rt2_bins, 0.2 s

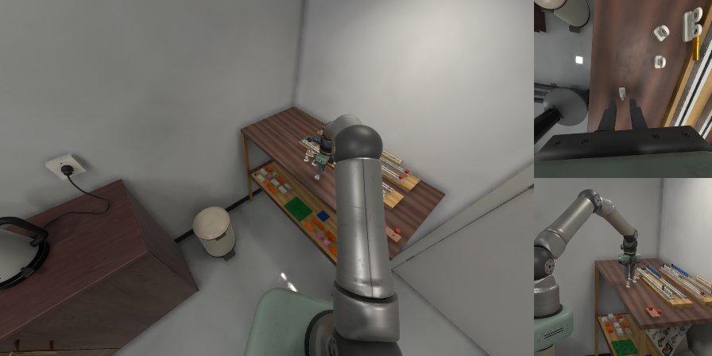R 678 91 881, -1 0 -100, 93 -37 0, 22. Base. Camera 8 172 1544, 63 18 -75, 27 -96 0

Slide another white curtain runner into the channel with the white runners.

0 129 133 125 128 127 129 204 128 128 128
